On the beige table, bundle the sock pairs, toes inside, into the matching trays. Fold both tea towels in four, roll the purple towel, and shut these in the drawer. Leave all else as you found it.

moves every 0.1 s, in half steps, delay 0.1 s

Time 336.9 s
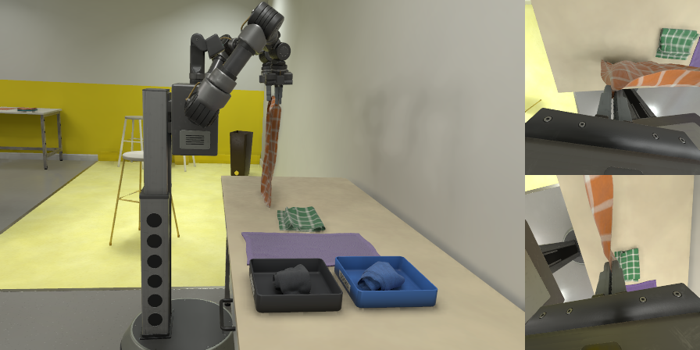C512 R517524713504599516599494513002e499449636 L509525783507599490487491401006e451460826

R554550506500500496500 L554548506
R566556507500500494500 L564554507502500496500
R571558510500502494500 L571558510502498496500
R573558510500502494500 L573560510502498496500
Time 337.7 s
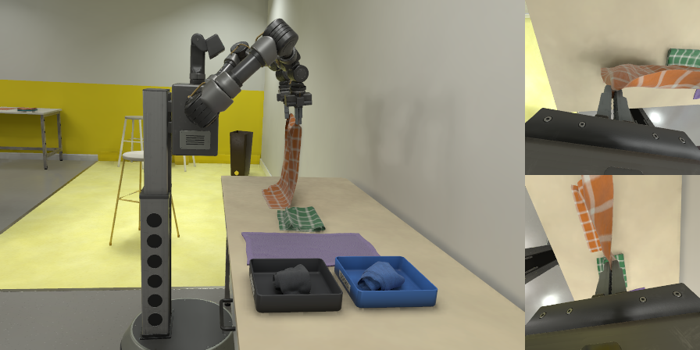C512 R542545716510598516598488513002e512461645 L534546786511599493487494401006e471467823

R554550508500500496500 L554550508502500496500e548540498
R554548508500500496500 L552548508502500496500
R552548506500502494500 L552546506502500496500
R550546506 L550546506502500496500
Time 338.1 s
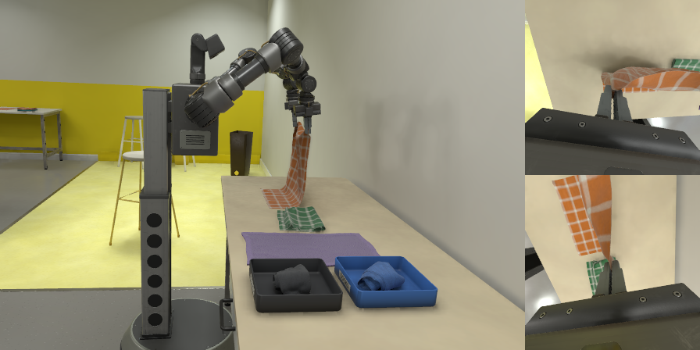C512 R553555718512598516598486513002e518468650 L544556787513599494487496401006e481475822

R548546504500502496500 L548546506502500496500e541542493
R548544506500500496500 L548546506502500496500e539544495
R546546506498500494500 L546546506502500496500
R546544508 L546544506
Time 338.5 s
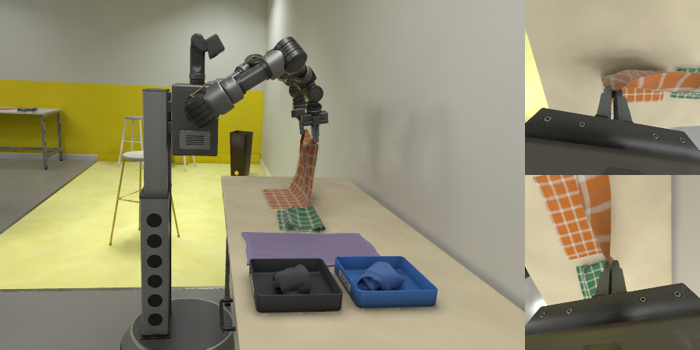C512 R562564719515598516598483512002e522475654 L554565789515599496487498401006e489482820

R544544506500500494500 L544544506502498496500
R542542505 L544542506
R540540503500500496500 L540540505502500496500
R526526502 L526526502
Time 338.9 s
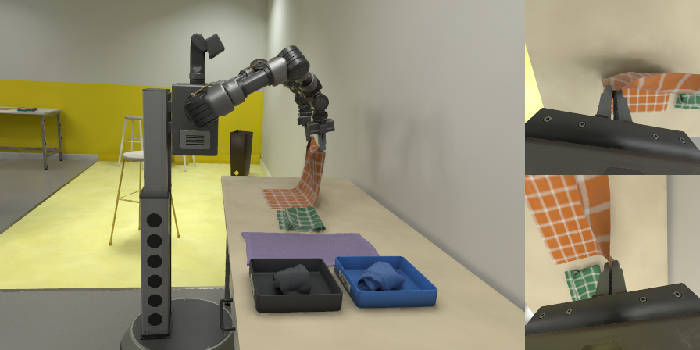C512 R571573720517597516597481513002e526483658 L562574790516599497488499401006e496488817

hold
hold
R496496500
hold
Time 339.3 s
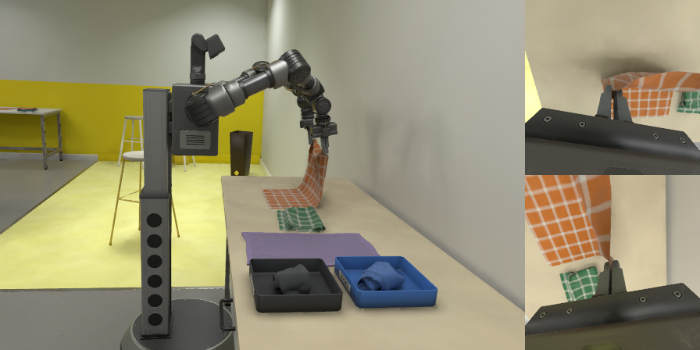C512 R573575720518597515597480513002e527486660 L565576790517598497487500401006e498491816

hold
hold
R502502500 L502500500
L502500500
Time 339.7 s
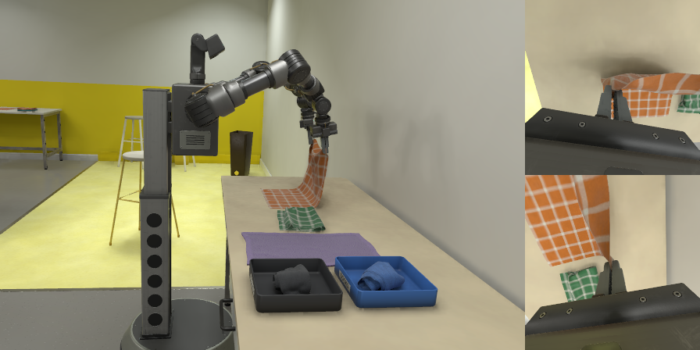C512 R573575720518597515597480513002e527486660 L565576790517598497487500401006e498491816

hold
hold
hold
hold
hold
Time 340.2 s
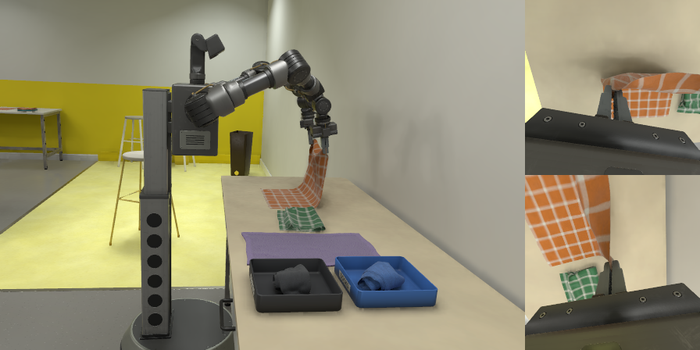C512 R573576720518597515597480513002e527486660 L565576790517598497487500401006e498491815

hold
hold
R486508497500502496500 L482508499502508500500
R472518494501502492500 L466516497502516500500e485516531
R462526493501500490500 L452524498504522498500
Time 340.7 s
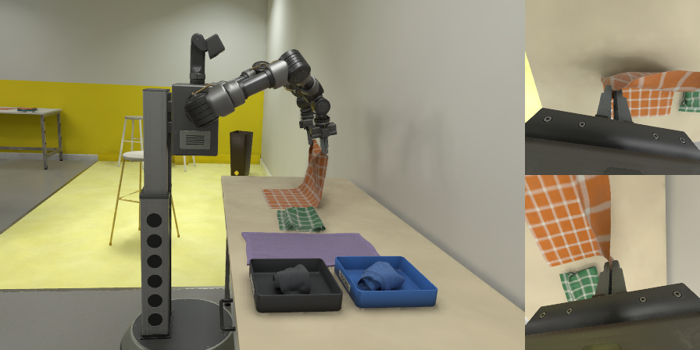C512 R572577720520597515597479512002e527486659 L563577790517599498484500401006e498491816

R460526495501500490500e499492492 L450526500504524498500
R458530493499500492500 L450530500504524500500
R457532490499500492500 L450532498504524500500
R455538490499500492500 L448536496504524500500
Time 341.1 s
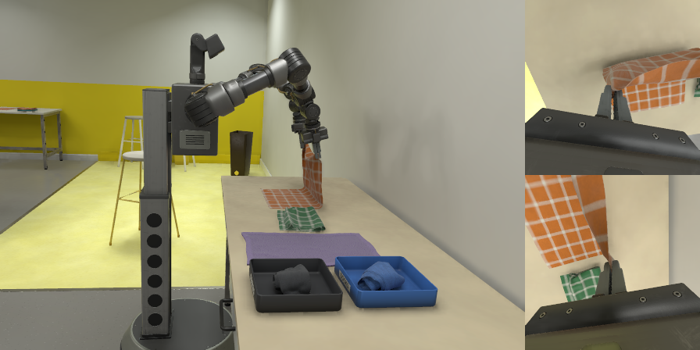C512 R564582719526595515595472512002e527484657 L554582790517598498469503405006e494494823

R451540490501500490500 L446540498504524500500
R448542492501500490500 L444542497504524500500
R445544492501500492500 L442544499504524500500
R445548492499500492500 L442548497502524498500
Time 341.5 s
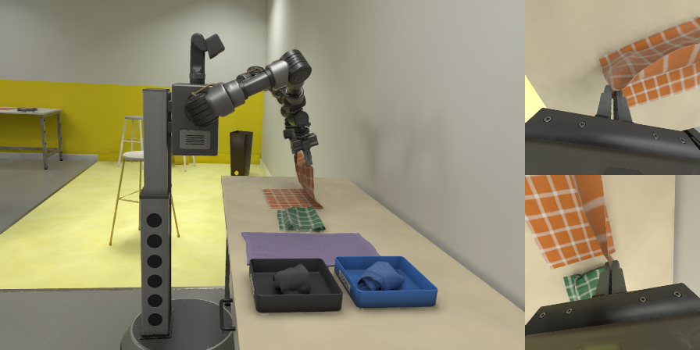C512 R555590717532594515593466512002e528486658 L543590789517599498454506411006e490497828

R443550489499500492500 L442552497502524500500e485542531
R445552490499500490500 L440554497504524500500e488548529
R445554490499502490500e510548529 L442556497504524500500e492544523
R446560492499502490500e516566531 L444562496504526498500
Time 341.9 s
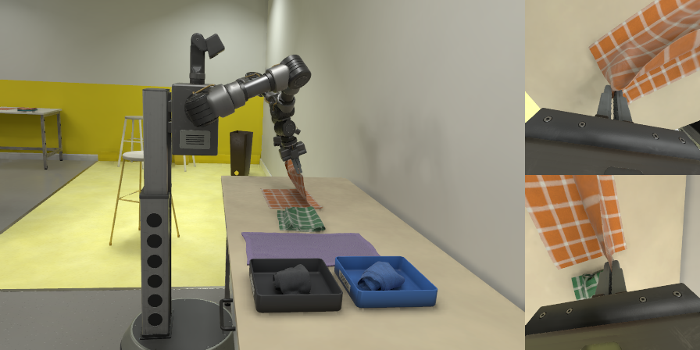C512 R544600715537592515591461512002e528490663 L532600789517598497440508420006e488504834

R447566490501500490500e520586530 L442568495504528498500e492554519
R447574490501500490500e517602534 L442574495506528498500e492568521
R447576490499500490500e511610537 L444576497504528500500
R448576492499500488500e500610546 L446576498504528500500
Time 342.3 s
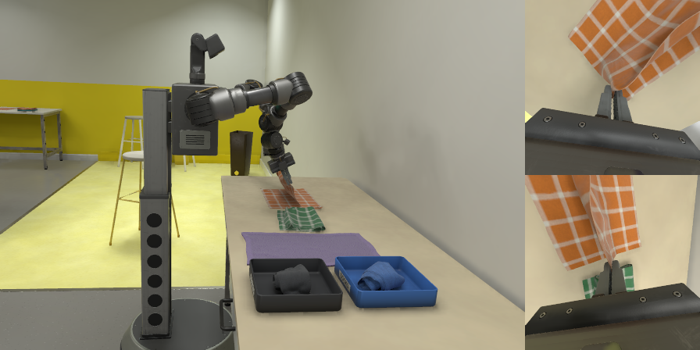C512 R533613713543589515589455511002e532505668 L521614788518598497427511433006e486514837

R452570494499500488500e487596557 L450572496504526500500
R454566492501500490500e479578557 L452566494504522498500
R459564491 L454564492504518498500e489570507
R464556493500500494500 L462556495502514498500e483566509
